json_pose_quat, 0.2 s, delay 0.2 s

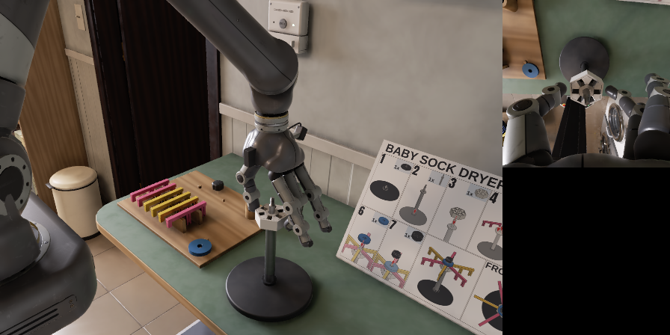R 517 -71 1043, 1 -3 -100, 0 -100 3, 71, tips 0 -48 176, 30 107 170, 0 46 178, -30 109 169. Base. Camera -2 -524 1497, 63 62 -46, 70 -71 1
{"arm": {"position": [0.517, -0.071, 1.043], "rotation": [0.017, 1.000, 0.001, 0.003], "gripper": 0.071, "thumb": [0.000, -0.048, 0.176], "index": [0.030, 0.107, 0.170], "middle": [0.000, 0.046, 0.178], "ring": [-0.030, 0.109, 0.169]}, "base": [0.000, 0.000, 0.000]}

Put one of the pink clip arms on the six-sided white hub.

{"arm": {"position": [0.517, -0.071, 1.051], "gripper": 0.064, "thumb": [0.000, -0.041, 0.176], "index": [0.030, 0.124, 0.157], "middle": [0.000, 0.039, 0.178], "ring": [-0.030, 0.125, 0.157]}}
